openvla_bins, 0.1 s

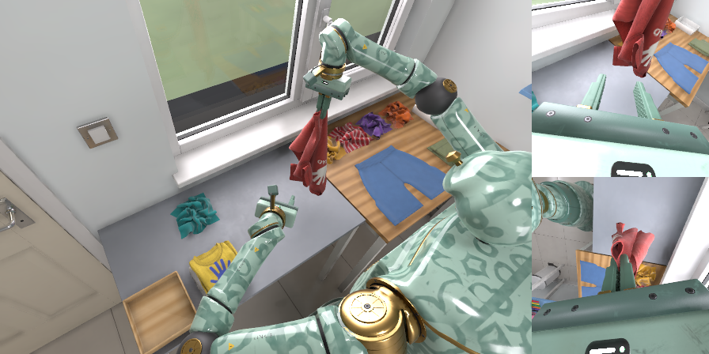R 164 -188 845, -5 70 71, -82 -43 37, 3. L 54 62 889, 25 -37 89, 95 28 -15, 46. Base. Camera 1049, 5 -61 -79

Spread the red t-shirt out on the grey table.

127 128 128 121 134 136 1 128 128 128 128 128 128 107 128 128 128
